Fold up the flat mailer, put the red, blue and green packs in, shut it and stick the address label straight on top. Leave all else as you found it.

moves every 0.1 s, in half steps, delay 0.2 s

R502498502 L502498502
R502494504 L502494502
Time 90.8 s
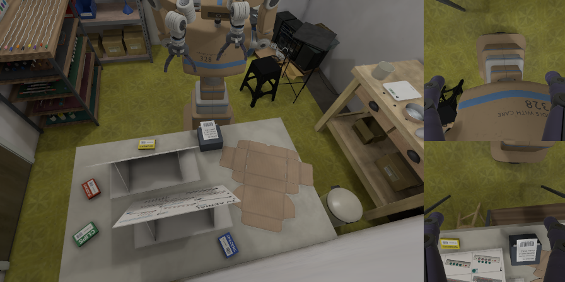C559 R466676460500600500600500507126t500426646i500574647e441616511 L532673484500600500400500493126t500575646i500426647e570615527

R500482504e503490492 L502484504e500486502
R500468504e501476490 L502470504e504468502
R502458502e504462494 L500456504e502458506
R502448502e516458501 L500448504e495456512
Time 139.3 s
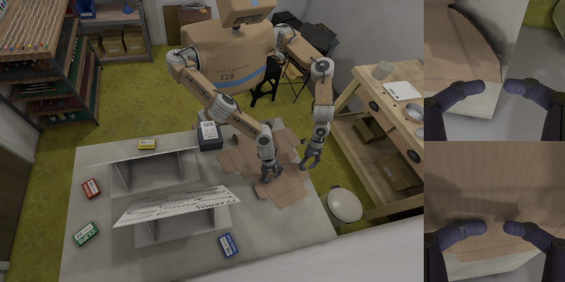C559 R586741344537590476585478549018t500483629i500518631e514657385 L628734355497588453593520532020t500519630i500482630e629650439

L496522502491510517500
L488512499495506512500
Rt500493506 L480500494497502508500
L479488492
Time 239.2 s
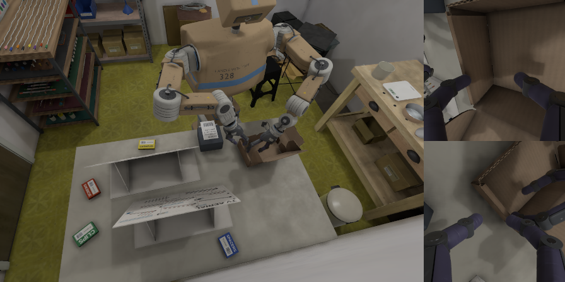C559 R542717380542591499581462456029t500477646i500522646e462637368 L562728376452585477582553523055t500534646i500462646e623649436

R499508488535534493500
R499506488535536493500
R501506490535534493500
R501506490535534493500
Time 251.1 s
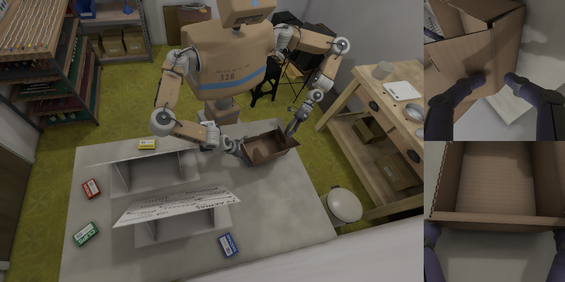C559 R552734377562575522537497407126t500431646i500579643e457661368 L606722398450558436560576523022t500520646i500481646e663656489

L476510494503500488500
L478516494507502483500i500496502
L478516496510502477500
L480518496512500471500i500496502e481472436
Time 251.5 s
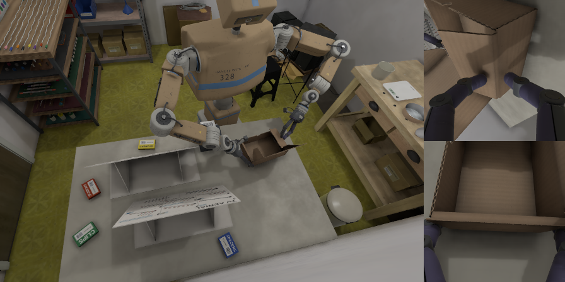C559 R552734377562575522537497407126t500431646i500579643e456661368 L602723397453562437564573524022t500520646i500482646e663656485

L486520497512500471500
L490522497510500475500i500501500
Ri500463509 L492526499508500479500
L496526502505500482500i500504499
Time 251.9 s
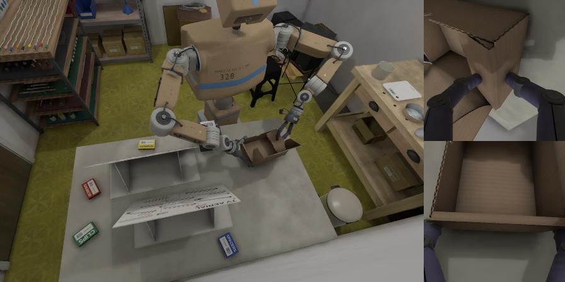C559 R552734377562575522537497407126t500431646i500579643e457661368 L599728396466574442577558528029t500522646i500476648e659652474

L498522502505500488500
L500516504505500492500t500497499i500505498
L502510504i500506498
hold
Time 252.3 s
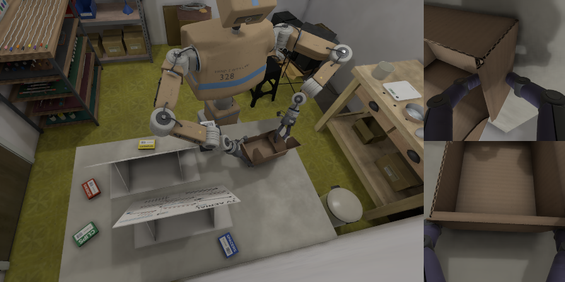C559 R552734377562575522537497407126t500431646i500579643e457661368 L599732396474579445582548530029t500522646i500476648e656651467

Li500505499
Lt500498500i500505499
hold
Li500505499
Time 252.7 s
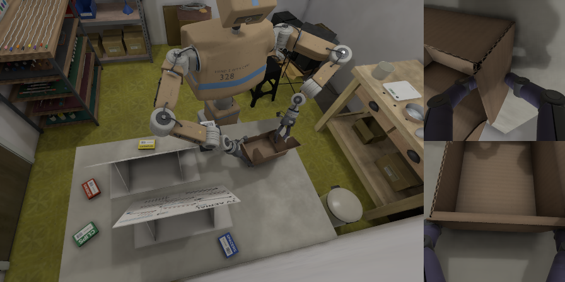C559 R552734377562575522537497407126t500431646i500579643e457661368 L599733396475580446583547531025t500521646i500479647e655652466

hold
hold
hold
L498500502503500492500t500495498i500509497
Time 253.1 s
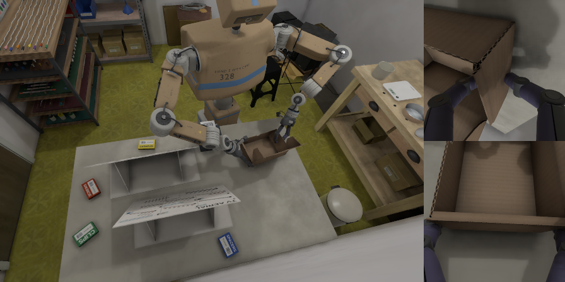C559 R552734377562575522537497407126t500431646i500579643e457661368 L599733396475580446583547531024t500520646i500480647e655652466

Rt500531504i500464509 L498498502505500484500t500485494i500522491
L498498502510500477500t500476489i500534482
L500496502512500469500t500474488i500535481
L500494502513500467500t500475488
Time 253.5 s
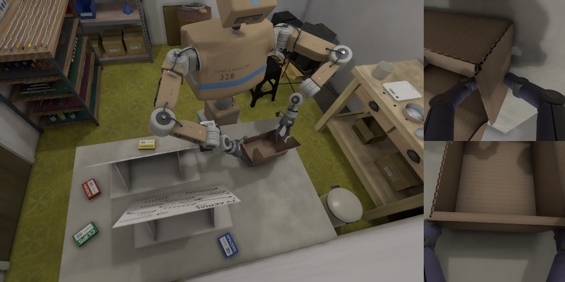C559 R552734377562575522537497407126t500431646i500579643e457661368 L599733396481583448586540532018t500518645i500483645e654650463

L498494502513500467500i500531483
L498494502513500467500
L500494502511500467500i500528484e420470440
L500496502508500473500
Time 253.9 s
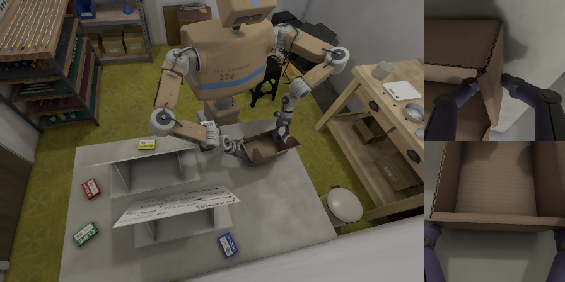C559 R552734377562575523537497407126t500431646i500579643e457661368 L599733396504590457593512534007t500513644i500490643e638642446

L502494502508500481500t500478489i500527485
L502496502
hold
hold
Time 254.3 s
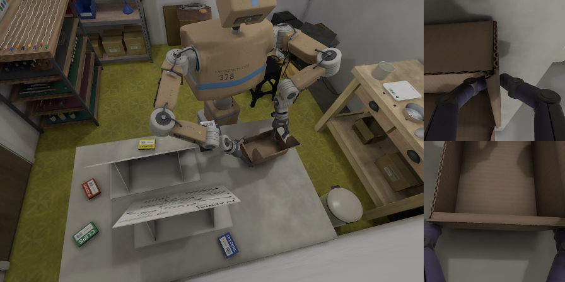C559 R552734377562575523537497407126t500431646i500579643e457661368 L599733396517591462594497535003t500512644i500492643e628638439

Lt500481490i500522488
Lt500487494i500514494
Lt500493497i500506498
Ri500465509 Lt500492497
Li500507498
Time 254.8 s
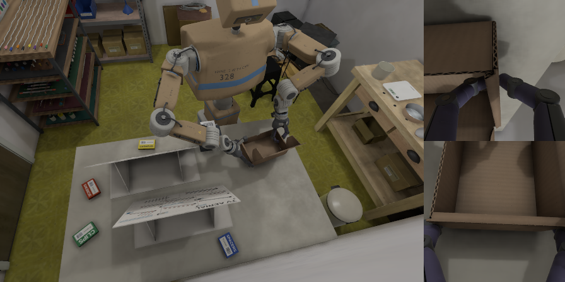C559 R552734377562575523537497407126t500431646i500579643e457661368 L599733396517591462594497535004t500512644i500491643e628638439

L502496504t500490496i500509497
L504496504
hold
Li500511496
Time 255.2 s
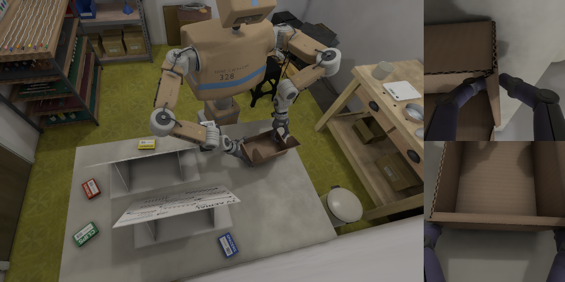C559 R552734377562575523537497407126t500431646i500579643e457661368 L600733396517591462594497534005t500512644i500490644e628638439

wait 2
Rt500515503i500483506
Rt500499500i500500501
Rt500498500i500502499
Rt500496500i500503498
Rt500487495i500509493
Rt500483491i500512491
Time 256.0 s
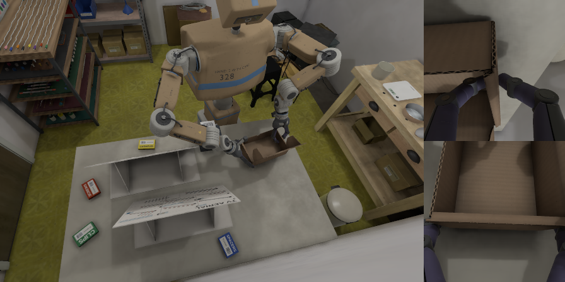C559 R552734377562575522537497407126t500428646i500583642e457661368 L600733396517591462594497534005t500511644i500490644e628638440

Ri500508494
Rt500494496i500500499
Ri500495504
hold
